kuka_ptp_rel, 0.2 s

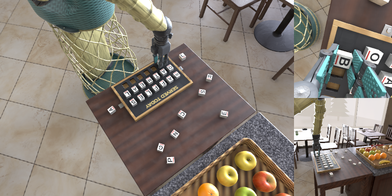R joints 129 13 32 122 -68 -35 6, 583 -47 918, 0 0 -100, 95 -32 0, 29. Torso joints 691. Base. Camera 950 -596 1768, -31 35 -89, 80 60 -4

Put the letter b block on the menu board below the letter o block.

PTP_REL {A1 -0.25, A2 -0.29, A3 -0.47, A4 0.12, A5 -0.62, A6 0.91, A7 0.51}
GRIP(20.6)
